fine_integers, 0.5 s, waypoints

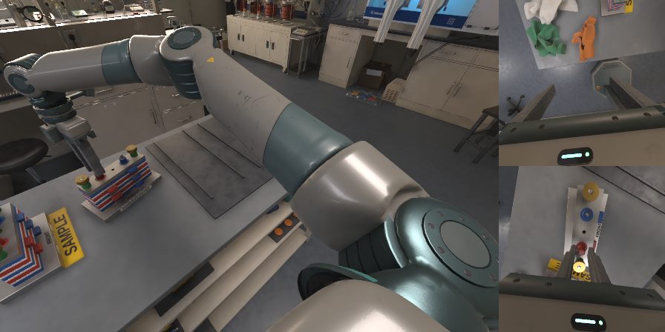R 745 -48 144, 0 0 -100, -96 -28 0, 28. L 385 379 381, -1 -1 -100, 0 -100 1, 128. Base. Head -43 42. Camera 116 -55 569, 54 -51 -67, -69 -73 0
74464,-4802,14365,25121,-18863,-19,2795,38456,37859,38056,31356,12,-83,12800,0,0,0,-7559,7392

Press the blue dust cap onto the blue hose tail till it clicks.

73437,-6586,17953,24797,-19231,-25,3395,38496,37869,38014,31350,13,-96,12800,-1,4,3,-7539,7386
